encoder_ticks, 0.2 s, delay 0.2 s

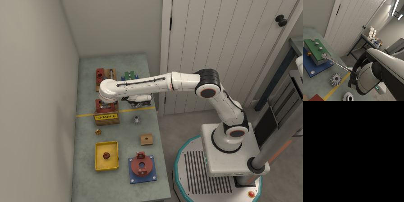R joints 4 27 78 -86 147 87, 527 -154 81, -11 -10 -99, -87 -47 14, 0, tips 26 54 154, 25 83 158, 9 64 89, -15 61 80, -31 53 77. Torso joints 349. Base. Camera 503 617 1147, -2 -59 -81, -100 4 0
2098,2354,2935,1072,3724,3033,0,26,54,154,25,83,158,9,64,89,-15,61,80,-31,53,77,349,0,0,2048

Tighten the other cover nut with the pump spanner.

2098,2372,2908,1054,3760,3011,1,25,58,152,27,73,153,9,64,89,-15,61,79,-30,54,77,349,0,0,2048
